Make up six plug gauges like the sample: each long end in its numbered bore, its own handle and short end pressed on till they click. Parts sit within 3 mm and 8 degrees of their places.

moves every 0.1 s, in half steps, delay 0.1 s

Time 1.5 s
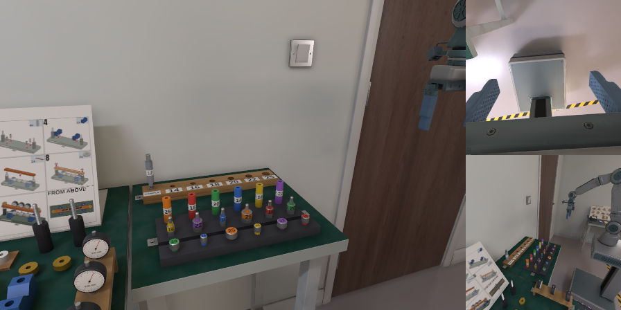C520 R618537400500600501598500520110e622439321

hold
B500500505
B500500517
B500500534
R497500499 B500500551
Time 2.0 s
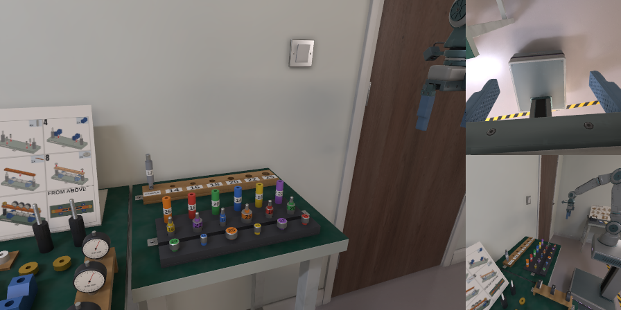C520 R613537400500600501597500524110e620439320

B500500564
R497500499 B500500573
B500500577
B500500576
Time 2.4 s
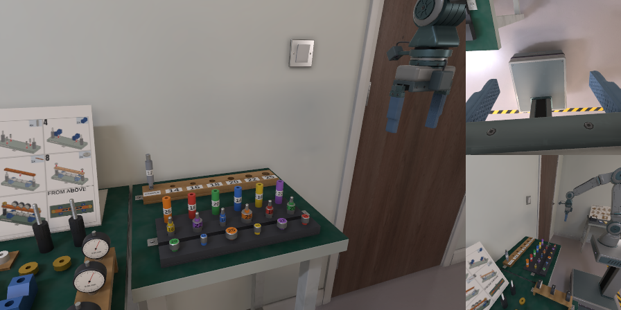C520 R590537395500600501591500542110e612439319

B500500570
B500500560
B500500547
B500500531
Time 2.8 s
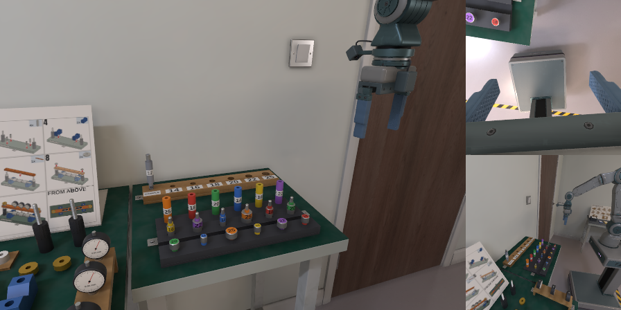C520 R570537387500600501582500557110e605439316

R503500501 B501500514
R504500503 B508500502
B521500498
B537500499
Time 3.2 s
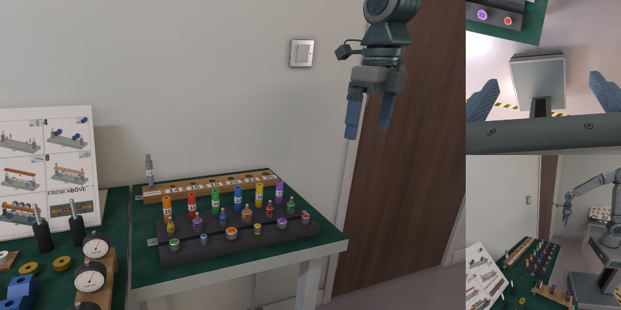C520 R566536388499600501580500559110e603439318

B550500500
B559500500
B563500500
B562500501
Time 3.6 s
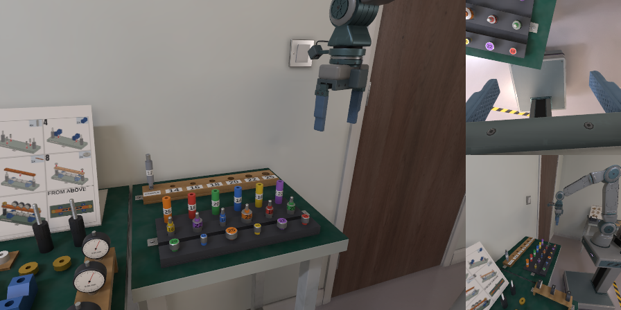C520 R553537407499600501580500559110e590439336

B557500501
B547500501
B535500500
B519500500
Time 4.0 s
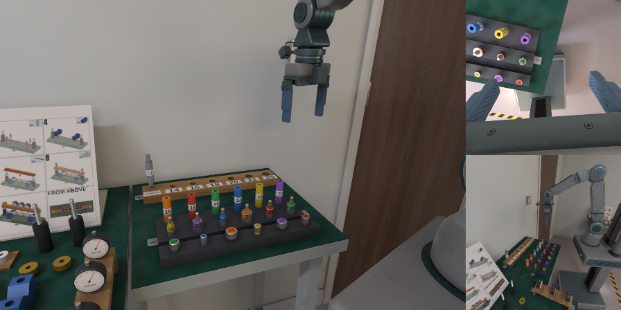C520 R541537423500600501580500560110e578439352

hold
hold
hold
hold
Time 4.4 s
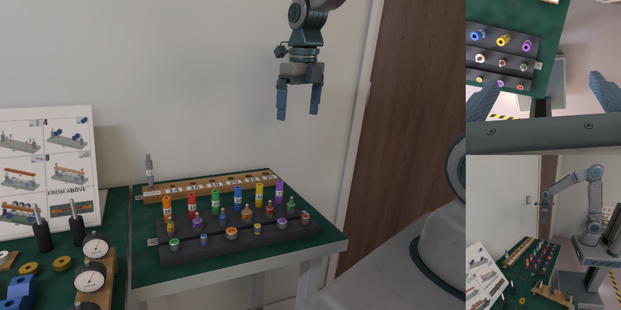C520 R540537424499600501580500560110e577439353

hold
hold
R475520477500516500460
R448540455500532500460
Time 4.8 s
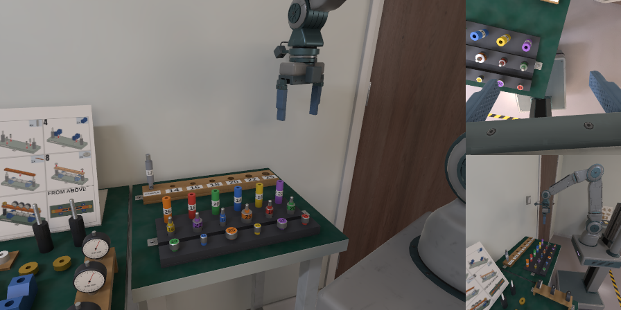C520 R539538423499600501582500557108e576439353

R431552441500540500460
R434552442500542500477
R435552444500542500500
R435552444500540500500
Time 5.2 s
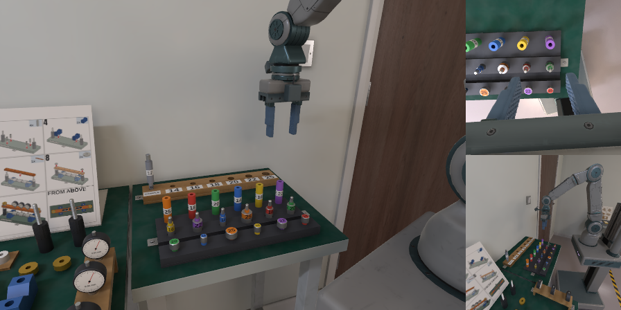C520 R525549411500600501595500531054e571441354

R435552444500540500500
R437552443500540500500
R435552444500542500500
R435554444500542500500
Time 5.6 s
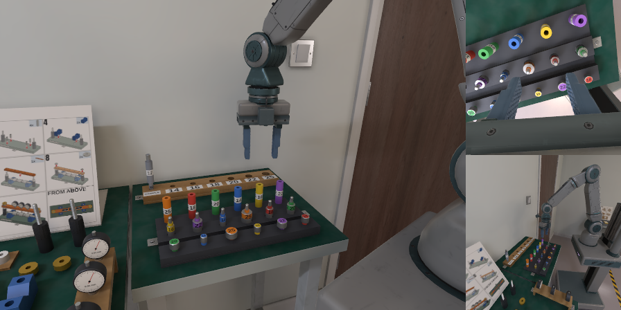C520 R512559399500600501600500503054e562443356

R436556445500542500500
R439554448500540500500
R448550455501540502500
R459544465501538502500
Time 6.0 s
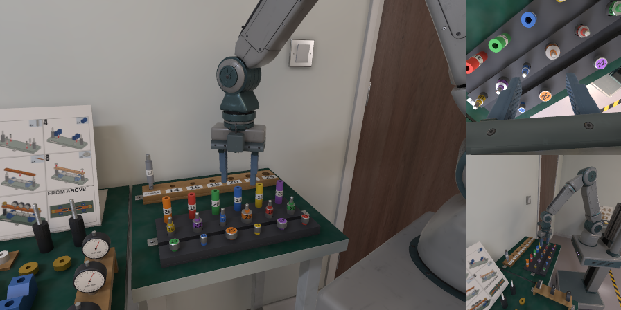C520 R500570389501600500597500475054e550448356

R478534480500526500500
R492524493
R500512500
hold
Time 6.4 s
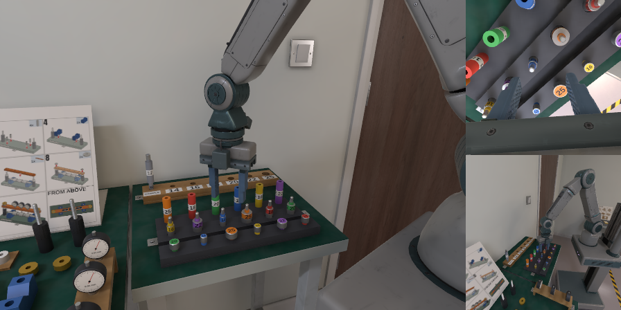C520 R497576386501600500593499464054e545450357

R500500500
hold
hold
R485526510499500503500
R473554518
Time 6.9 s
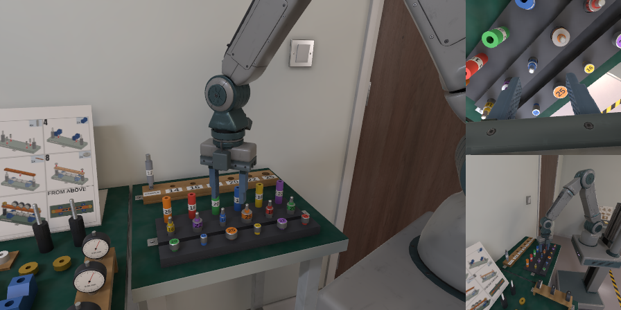C520 R496577387500600500593500464054e544451358

R477570516
R490566507
R502546499
R502526499
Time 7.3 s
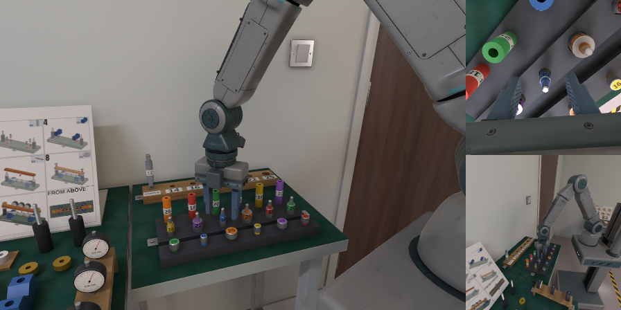C520 R493590389500600500593500464054e536459363

R500508500
hold
hold
R500500500501500502460
